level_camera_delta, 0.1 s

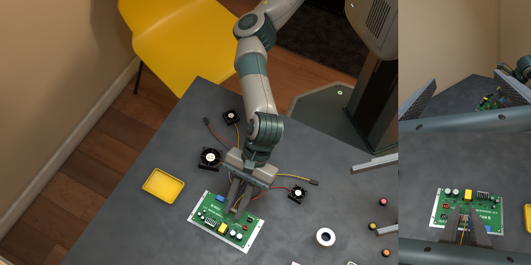R 40 1200 454, -29 83 -48, -86 0 52, 20. L 312 942 377, -98 7 -21, -21 -4 98, 128. Camera 1248, -4 86 50, 100 4 0

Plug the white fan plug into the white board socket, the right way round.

R500498500500500500518 L500501500500500500500
